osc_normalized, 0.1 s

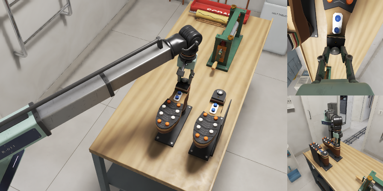R 776 563 221, 0 0 -100, -98 19 0, 34. Base. Camera 740 -410 1210, -10 65 -75, 99 13 -1

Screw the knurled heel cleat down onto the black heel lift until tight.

[0.000, 0.000, 0.000, 0.000, 0.000, 0.338, 0.29, 0.000, 0.000, 0.000]
